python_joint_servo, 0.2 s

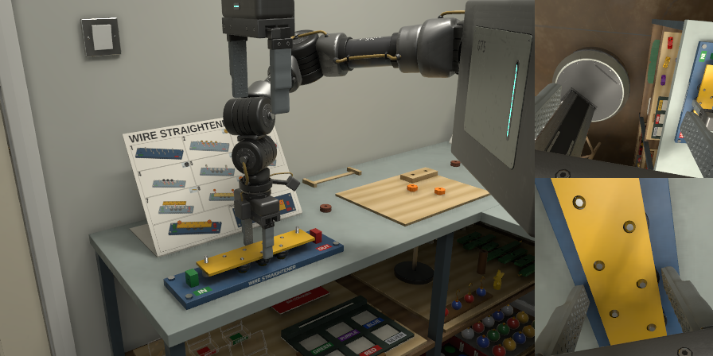R joints 87 31 -112 99 -67 -6 119, 502 -236 53, 0 0 -100, -62 79 0, 68. L joints 149 10 -128 106 -49 49 -145, 457 107 443, 0 0 -100, 50 -87 0, 110. Torso joints 737. Base. Camera 396 734 554, 8 -94 -33, -100 -7 -3
right.servo_j([1.513, 0.538, -1.948, 1.729, -1.175, -0.113, 2.085])
right.gripper.move(0.068)
left.servo_j([2.606, 0.171, -2.226, 1.855, -0.852, 0.860, -2.530])
left.gripper.move(0.110)
torso.move(0.737)
base.move(0.000, 0.000, 0.000)

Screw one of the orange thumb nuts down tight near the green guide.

right.servo_j([1.521, 0.540, -1.944, 1.741, -1.184, -0.108, 2.095])
